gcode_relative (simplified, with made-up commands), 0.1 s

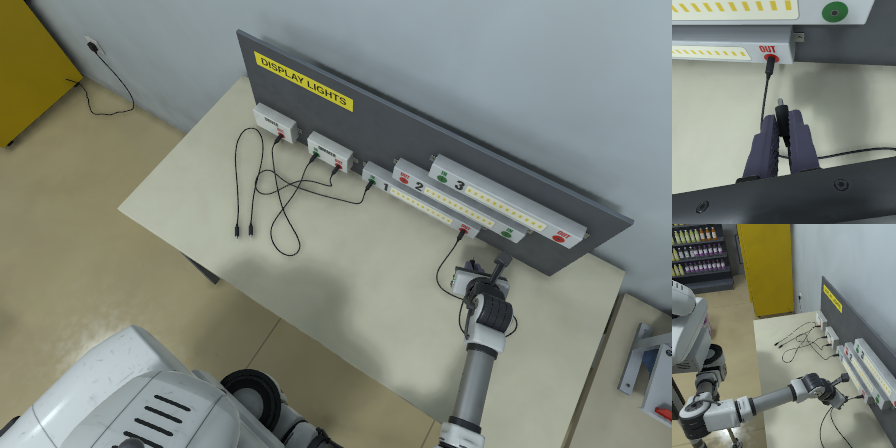R 787 -188 164, 60 29 -75, 42 -91 -1, 12. Base. Camera 349 -134 1116, 31 26 -91, 63 -77 -1

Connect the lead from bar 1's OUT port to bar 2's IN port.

G91 G1 X18.0 Y-6.8 Z0.8 A-0.2 B0.1 C-4.2 S0.0
